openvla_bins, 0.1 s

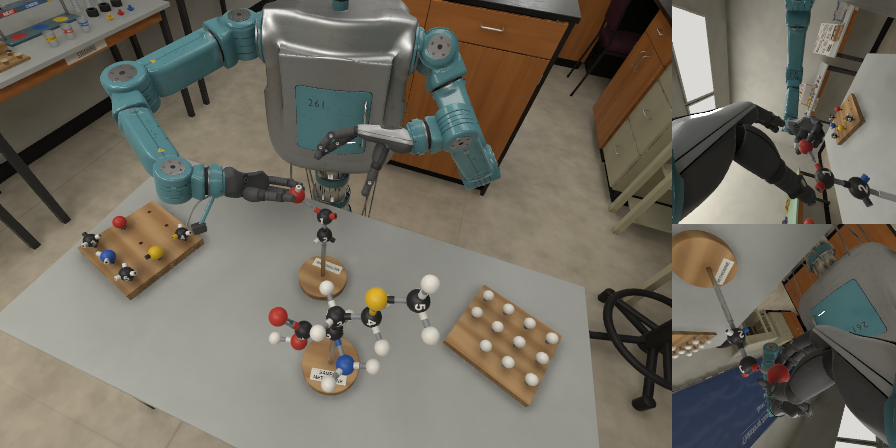R -85 -59 696, 95 22 -24, 30 -33 90, 28, tips 15 25 125, 24 68 126, 7 69 126. L 15 -101 680, -63 73 24, 77 60 19, 96, tips 15 12 123, 24 -105 124, 6 -106 125. Base. Camera 779, 5 -64 -77

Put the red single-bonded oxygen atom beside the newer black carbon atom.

128 128 128 128 128 128 36 128 128 128 128 128 128 128 128 128 128 128 128 128 128 128 255 128 128 128 128 128 128 128 128 128 128 128 128
